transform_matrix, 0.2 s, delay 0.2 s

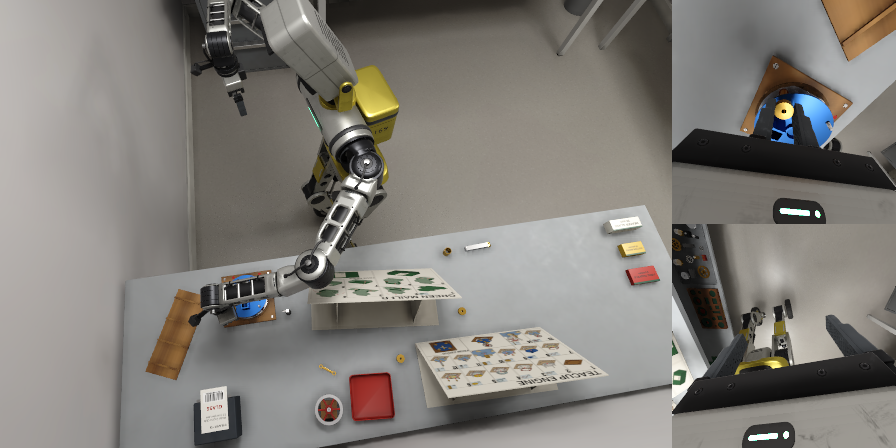R 290 -200 330, 0 0 -100, -1 -100 0, 110. L 550 352 77, -1 -1 -100, 1 -100 1, 24. Base. Camera 346 657 1329, -16 -33 -93, -92 40 2
right matrix: 1.000 -0.005 -0.001 0.290 -0.005 -1.000 0.000 -0.200 -0.001 0.000 -1.000 0.330; gripper: 0.110
left matrix: 1.000 0.013 -0.009 0.550 0.013 -1.000 -0.007 0.352 -0.009 0.007 -1.000 0.077; gripper: 0.024
base: 0.000 0.000 0.000

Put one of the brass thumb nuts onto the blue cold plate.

right matrix: 1.000 -0.006 0.001 0.290 -0.006 -1.000 0.001 -0.200 0.001 -0.001 -1.000 0.330
left matrix: 1.000 0.013 -0.008 0.550 0.013 -1.000 -0.007 0.352 -0.008 0.007 -1.000 0.068; gripper: 0.016
